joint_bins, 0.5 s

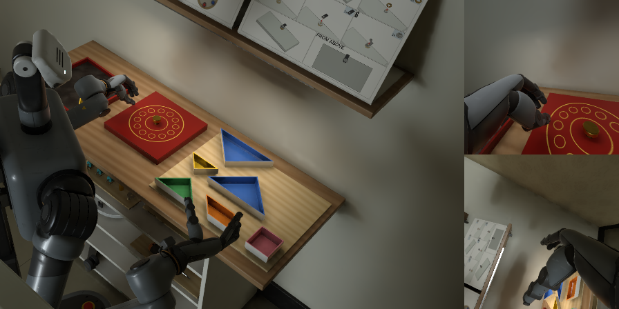R joints -30 17 54 140 -77 62 -113, 354 -317 406, 53 84 13, 82 -48 -31, 96, tips 17 -13 122, 29 106 123, 6 107 125, -18 107 121. L joints -26 12 14 127 -5 -50 66, 441 476 96, 57 -9 -82, -45 -87 -22, 20, tips 17 -29 124, 25 -65 125, 6 -65 125, -13 -40 66. Torso joints 661. Base. Camera -78 -1035 1399, 39 61 -69, 89 -44 12

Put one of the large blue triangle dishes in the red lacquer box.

128 128 128 128 128 128 128 255 128 128 128 128 128 128 128 128 128 128 128 128 163 130 61 123 70 74 185 53 128 128 128 128 128 128 128 128 128 128 128 128 128 128 128 128
